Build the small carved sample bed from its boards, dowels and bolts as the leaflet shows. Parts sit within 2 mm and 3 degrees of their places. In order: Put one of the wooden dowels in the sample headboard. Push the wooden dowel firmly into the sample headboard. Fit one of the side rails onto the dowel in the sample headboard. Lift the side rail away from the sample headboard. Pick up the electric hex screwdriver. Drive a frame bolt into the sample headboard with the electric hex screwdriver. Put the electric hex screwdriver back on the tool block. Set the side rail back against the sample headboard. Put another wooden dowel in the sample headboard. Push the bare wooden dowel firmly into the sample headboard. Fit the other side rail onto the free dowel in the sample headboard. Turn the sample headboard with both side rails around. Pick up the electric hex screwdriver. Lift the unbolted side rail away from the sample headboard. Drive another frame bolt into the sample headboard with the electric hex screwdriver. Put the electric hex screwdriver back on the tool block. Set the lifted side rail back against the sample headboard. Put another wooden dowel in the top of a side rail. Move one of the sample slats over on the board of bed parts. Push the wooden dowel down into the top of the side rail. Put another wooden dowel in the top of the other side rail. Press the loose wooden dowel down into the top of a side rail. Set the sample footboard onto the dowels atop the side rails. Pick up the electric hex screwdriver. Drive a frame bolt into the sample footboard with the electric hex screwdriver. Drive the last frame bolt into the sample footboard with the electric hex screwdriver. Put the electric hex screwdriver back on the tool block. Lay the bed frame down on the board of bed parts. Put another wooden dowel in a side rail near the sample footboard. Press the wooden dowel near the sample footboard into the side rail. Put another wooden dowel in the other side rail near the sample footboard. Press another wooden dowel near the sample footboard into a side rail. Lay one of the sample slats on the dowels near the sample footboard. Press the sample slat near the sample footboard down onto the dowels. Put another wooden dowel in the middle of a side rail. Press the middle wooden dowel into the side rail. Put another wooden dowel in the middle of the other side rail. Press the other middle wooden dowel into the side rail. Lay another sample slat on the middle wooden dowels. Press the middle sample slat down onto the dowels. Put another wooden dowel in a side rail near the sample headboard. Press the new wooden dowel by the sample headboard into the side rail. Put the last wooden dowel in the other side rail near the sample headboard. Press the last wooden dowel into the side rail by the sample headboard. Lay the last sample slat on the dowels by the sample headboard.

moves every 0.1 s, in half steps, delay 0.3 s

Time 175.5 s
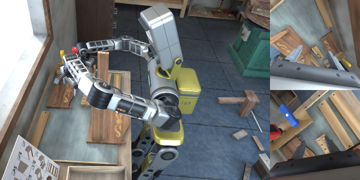C542 R449758570511596524590501456064e510701583 L434715475486597518438477575084e482652407

R508516491 L429582444482530525500
L432586450482526525500
L431590453483522524500
L434590456483522524500
